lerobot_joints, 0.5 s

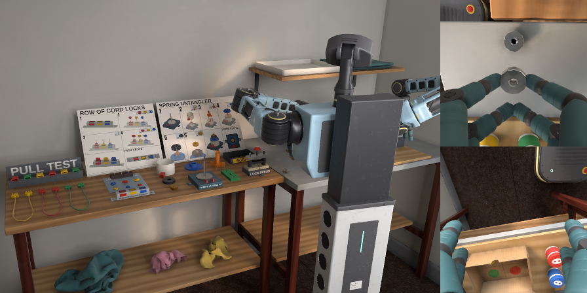R joints 42 136 -39 138 121 -74 -77, 259 -398 968, 0 0 -100, 0 100 0, 112, tips 19 -66 131, 19 66 131, -19 66 131, -19 -66 131. L joints 99 11 -105 93 -82 77 90, 424 -27 856, 0 0 -100, 99 17 0, 22, tips 18 19 130, 19 -20 131, -19 -6 126, -19 6 126. Torso joints 618. Base. Camera -1243 782 1540, 91 -24 -33, -25 -97 1
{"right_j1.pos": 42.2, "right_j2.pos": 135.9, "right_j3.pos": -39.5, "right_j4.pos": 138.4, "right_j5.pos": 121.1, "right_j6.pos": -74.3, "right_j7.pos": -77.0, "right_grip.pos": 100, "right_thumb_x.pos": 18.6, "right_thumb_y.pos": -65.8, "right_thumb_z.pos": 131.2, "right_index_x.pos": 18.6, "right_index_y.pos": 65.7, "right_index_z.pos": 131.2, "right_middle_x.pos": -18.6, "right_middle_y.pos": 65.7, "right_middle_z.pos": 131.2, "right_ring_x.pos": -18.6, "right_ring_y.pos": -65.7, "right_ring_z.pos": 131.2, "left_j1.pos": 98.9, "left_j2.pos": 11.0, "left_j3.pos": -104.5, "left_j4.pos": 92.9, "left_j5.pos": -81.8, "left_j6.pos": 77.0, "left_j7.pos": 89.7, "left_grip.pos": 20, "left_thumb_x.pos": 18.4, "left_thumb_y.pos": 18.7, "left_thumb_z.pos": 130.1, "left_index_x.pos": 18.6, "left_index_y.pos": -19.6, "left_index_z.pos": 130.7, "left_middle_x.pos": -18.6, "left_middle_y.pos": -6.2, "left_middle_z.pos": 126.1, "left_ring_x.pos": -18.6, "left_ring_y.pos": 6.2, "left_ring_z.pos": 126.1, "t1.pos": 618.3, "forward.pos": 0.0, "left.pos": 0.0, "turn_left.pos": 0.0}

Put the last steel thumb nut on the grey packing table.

{"right_j1.pos": 42.3, "right_j2.pos": 135.9, "right_j3.pos": -39.6, "right_j4.pos": 138.3, "right_j5.pos": 121.1, "right_j6.pos": -74.3, "right_j7.pos": -77.1, "right_grip.pos": 100, "right_thumb_x.pos": 18.6, "right_thumb_y.pos": -65.8, "right_thumb_z.pos": 131.2, "right_index_x.pos": 18.6, "right_index_y.pos": 65.7, "right_index_z.pos": 131.2, "right_middle_x.pos": -18.6, "right_middle_y.pos": 65.7, "right_middle_z.pos": 131.2, "right_ring_x.pos": -18.6, "right_ring_y.pos": -65.7, "right_ring_z.pos": 131.2, "left_j1.pos": 93.2, "left_j2.pos": 9.5, "left_j3.pos": -109.0, "left_j4.pos": 90.8, "left_j5.pos": -87.1, "left_j6.pos": 71.3, "left_j7.pos": 90.3, "left_grip.pos": 7, "left_thumb_x.pos": 18.4, "left_thumb_y.pos": 6.5, "left_thumb_z.pos": 126.1, "left_index_x.pos": 18.6, "left_index_y.pos": -1.0, "left_index_z.pos": 123.3, "left_middle_x.pos": -18.6, "left_middle_y.pos": -0.9, "left_middle_z.pos": 123.4, "left_ring_x.pos": -18.6, "left_ring_y.pos": 0.9, "left_ring_z.pos": 123.3, "t1.pos": 618.4, "forward.pos": 0.0, "left.pos": 0.1, "turn_left.pos": 0.0}
